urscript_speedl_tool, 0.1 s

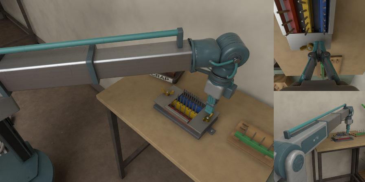R 230 540 453, 0 100 0, 71 0 70, 0. Base. Camera 609, -2 71 71, 100 2 0

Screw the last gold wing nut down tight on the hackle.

speedl(in_tool([0.000, 0.000, 0.000, 0.00, 0.00, 0.00]), a=5)
rq_move(254)
set_base([0.000, 0.000, 0.00])
